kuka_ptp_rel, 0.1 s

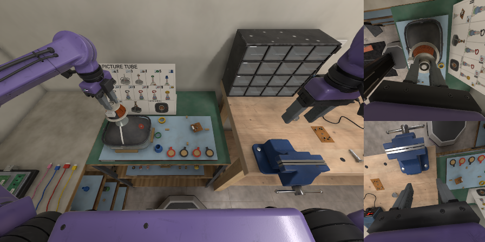R joints 155 83 58 122 -3 -151 102, 352 -348 1098, 0 0 -100, -3 100 0, 60. L joints 122 59 71 103 -34 -116 -27, 489 279 1019, 0 0 -100, 95 -31 0, 29. Torso joints 695. Base. Camera 124 -1 1401, 58 -1 -81, -1 -100 0

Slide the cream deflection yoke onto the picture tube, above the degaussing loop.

L: PTP_REL {A1 -0.38, A2 0.19, A3 -0.04, A4 0.29, A5 -0.59, A6 0.50, A7 -0.19}
L: GRIP(0.3)
